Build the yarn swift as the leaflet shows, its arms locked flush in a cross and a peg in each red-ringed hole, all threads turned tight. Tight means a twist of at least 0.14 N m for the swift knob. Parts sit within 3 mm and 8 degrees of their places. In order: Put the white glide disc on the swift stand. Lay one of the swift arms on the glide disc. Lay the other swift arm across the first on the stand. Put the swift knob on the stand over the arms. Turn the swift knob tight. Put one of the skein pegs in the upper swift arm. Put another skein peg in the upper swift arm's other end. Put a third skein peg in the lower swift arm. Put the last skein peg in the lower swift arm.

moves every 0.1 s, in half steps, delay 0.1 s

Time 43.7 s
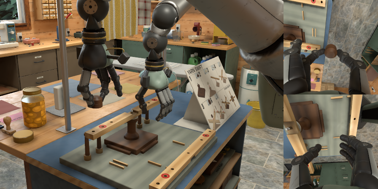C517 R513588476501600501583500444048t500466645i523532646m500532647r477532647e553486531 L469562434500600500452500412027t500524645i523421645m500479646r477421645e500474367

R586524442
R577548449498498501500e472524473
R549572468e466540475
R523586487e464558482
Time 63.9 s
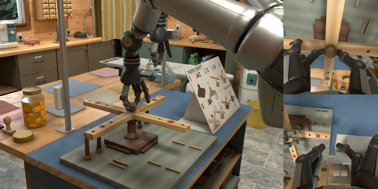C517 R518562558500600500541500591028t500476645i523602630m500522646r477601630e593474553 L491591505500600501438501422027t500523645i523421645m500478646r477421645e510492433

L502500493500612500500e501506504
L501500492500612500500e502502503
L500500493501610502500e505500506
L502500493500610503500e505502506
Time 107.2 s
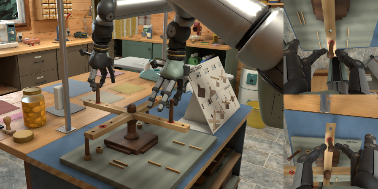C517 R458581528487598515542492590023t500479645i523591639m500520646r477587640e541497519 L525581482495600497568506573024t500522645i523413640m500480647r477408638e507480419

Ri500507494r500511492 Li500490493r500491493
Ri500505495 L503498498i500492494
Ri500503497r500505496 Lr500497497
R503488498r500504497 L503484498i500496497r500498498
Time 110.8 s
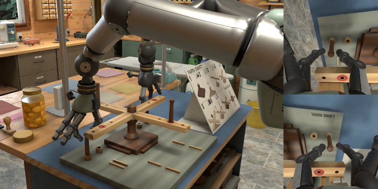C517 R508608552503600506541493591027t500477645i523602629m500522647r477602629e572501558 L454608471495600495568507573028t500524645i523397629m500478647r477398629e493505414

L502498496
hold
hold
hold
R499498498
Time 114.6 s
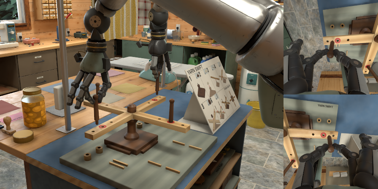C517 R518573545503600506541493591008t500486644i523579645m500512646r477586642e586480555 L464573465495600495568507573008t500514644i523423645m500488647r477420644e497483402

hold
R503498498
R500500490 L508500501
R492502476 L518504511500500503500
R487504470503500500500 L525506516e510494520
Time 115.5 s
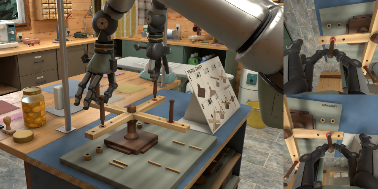C517 R515575539503600508541492591008t500486644i523579645m500512646r477586642e582480553 L469575469494600495568508573008t500514644i523423645m500488647r477422645e499481405

R500500497
hold
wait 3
L500500497
R499500498
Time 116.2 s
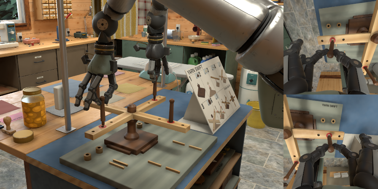C517 R515575539503600507541492591008t500486644i523579645m500512646r477586642e582480553 L469575469494600495568508573008t500514644i523423645m500488647r477422645e499482405

L502500499
R502498499
hold
hold
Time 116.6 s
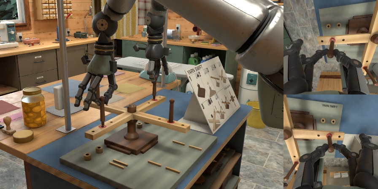C517 R515576540503600507541492591008t500486644i523579645m500512646r477586642e582481553 L468575470494600495568508573008t500514644i523423645m500488647r477422645e499482405

R505500496 L500500497
L499500498
R503502498 L499502498
R502504496 L500504497
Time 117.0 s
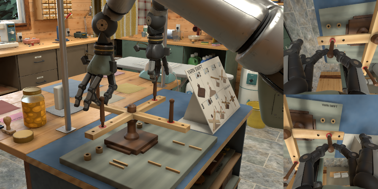C517 R515576539503600507541492591008t500486644i523579645m500512646r477586642e582481553 L468576470494600495568508573008t500514644i523423645m500488647r477422645e499482406

R502508496 L500508497
R500508497 L502508496
R502504499
hold
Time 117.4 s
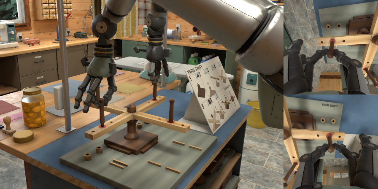C517 R515578539503600507541492591008t500486644i523579645m500512646r477586642e581482553 L468577470494600495568508573008t500514644i523423645m500488647r477422645e498483406

hold
R502506496 L502506499
R502512496 L500514497
R502512499 L500514497
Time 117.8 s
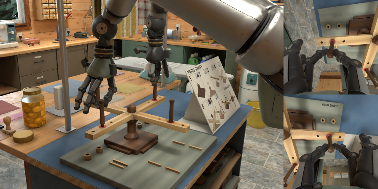C517 R515579539503600507541492591008t500486644i523579645m500512646r477586642e581482554 L468579470494600495568508573008t500514644i523423645m500488647r477422645e498484406

R502508499 L502510496
R500504497
R502500496
hold
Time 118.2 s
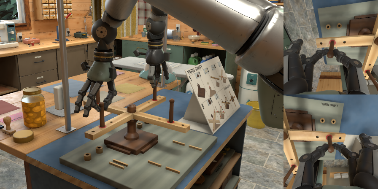C517 R515581540503600507541492591008t500486644i523579645m500512646r477586642e581483554 L468580470494600495568508573008t500514644i523423645m500488647r477422645e497485406

hold
R500500497t500506498i500499500m500491497r500501500 L502500499t500494498m500510496
Rt500502499m500497499 Lt500498500m500504499
Rt500499500i500501500m500501500 Lt500501500m500499500
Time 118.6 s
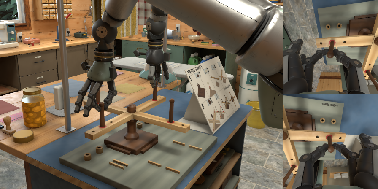C517 R515581539503600507541492591008t500486644i523578645m500512646r477587641e581483554 L468581470494600495568508573008t500514645i523423645m500488647r477422645e498485406

Ri500501500r500499500 L502500496
Rt500499500 Lt500501500m500499500
Rt500499500m500501500 Lm500499500
Rt500497500m500503500r500504497 Lt500503500m500497500
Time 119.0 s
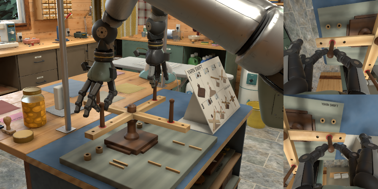C517 R515581539503600507541492591011t500484644i523579645m500513646r477582644e580483554 L468581470494600495568508573011t500516645i523423645m500486647r477422645e497485406

Rt500492500i500508496m500508500r500508495 Lt500508499i500492496m500492499r500492496
Rt500492500i500513492m500508500r500515490 Lt500509500i500484491m500492500r500485491
Rt500494500i500517489m500506500r500513491 Lt500506500i500483490m500494500r500484491
Ri500515489r500516488 Li500484490r500485490
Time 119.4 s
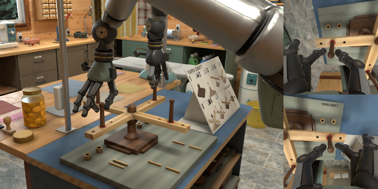C517 R515581540503600507541492591024t500478645i523587641m500520647r477588641e580483554 L468581470494600495568508573024t500522645i523413640m500480647r477413640e497485406

R503494498i500512491 L500494497i500488492r500488491
R503474498 L500474497i500492494
R503448498r500506495 L502448496r500495496
R510420497i500502498 L507422490i500498498
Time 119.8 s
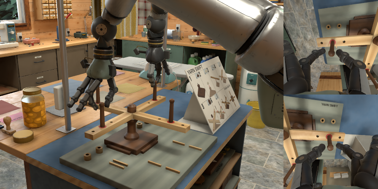C517 R515578540503600507541492591028t500476645i523601631m500522647r477600632e581482554 L468577470494600495568508573027t500523645i523399631m500478647r477400631e498484406

R520402497e527444472 L508404481r500499499
R534400499e540436470 L513404467e538436481
R543410500e547440472 L516412458i500497498e539436472
R540434500e539454475 L514434459498498501500r500499499
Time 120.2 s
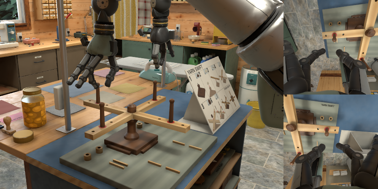C517 R521556540502600507541492591028t500476645i523602629m500522647r477602630e592469549 L470556464494600495568508573027t500523645i523400631m500478647r477398630e506469399

R528454501e525470481 L508454471i500498498
R513476500 L502478486
R503492500 L499494496
hold
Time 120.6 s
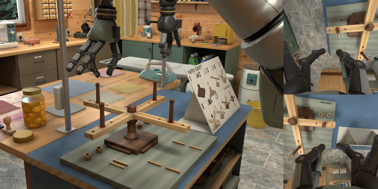C517 R525549540502600507541492591028t500476645i523602629m500522647r477602630e597465547 L471549461493600495568508573027t500523645i523397629m500478647r477398629e508466397

hold
hold
hold
L504498495
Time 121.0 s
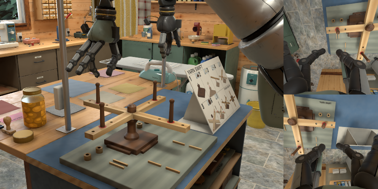C517 R525549541503600507541492591028t500476645i523602629m500522647r477602630e597465546 L471550461494600494568508573027t500523645i523398629m500478647r477398629e509466397

R502498496 L504498495
hold
hold
R503498498
hold
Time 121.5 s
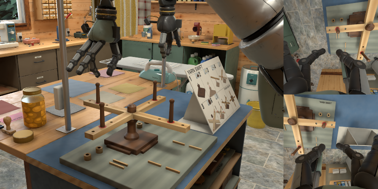C517 R525549540503600507541492591028t500476645i523602629m500522647r477602630e597465546 L471549460494600494568508573027t500523645i523398629m500478647r477398629e509465396

hold
hold
hold
hold
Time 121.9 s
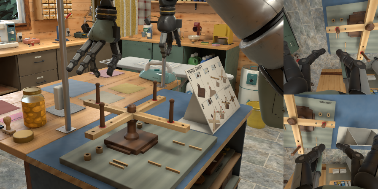C517 R525549540503600507541492591028t500476645i523602629m500522647r477602630e597465547 L471549460494600494568508573027t500523645i523398629m500478647r477398629e509465396

hold
hold
hold
hold
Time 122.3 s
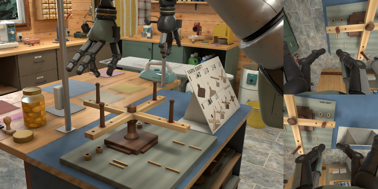C517 R525549540503600507541492591028t500476645i523602629m500522647r477602630e597465547 L471549461494600494568508573027t500523645i523398629m500478647r477398629e509465396

done
